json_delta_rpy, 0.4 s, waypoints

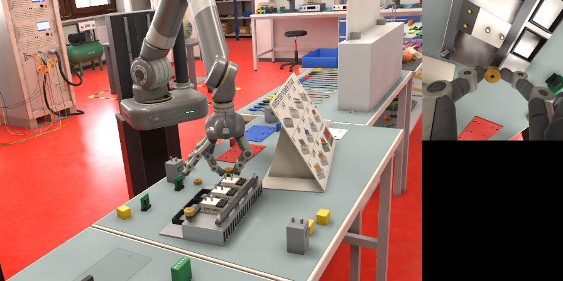R 530 59 81, 0 0 -100, -44 -90 0, 22, tips 0 -24 175, 30 122 159, 0 21 178, -30 123 159. Base. Camera 1642 -448 606, -87 36 -34, 41 91 -8

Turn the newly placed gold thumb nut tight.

{"arm": {"position": {"x": -0.3, "y": -0.1, "z": 0.5}, "rotation": {"roll": 0.1, "pitch": 0.1, "yaw": -54.2}, "grip": 0.03, "thumb": {"thumb_x": 0.0, "thumb_y": 14.6, "thumb_z": -5.2}, "index": {"index_x": 0.0, "index_y": -13.0, "index_z": 9.5}, "middle": {"middle_x": 0.0, "middle_y": -21.8, "middle_z": -8.3}, "ring": {"ring_x": 0.0, "ring_y": -13.1, "ring_z": 10.2}}}
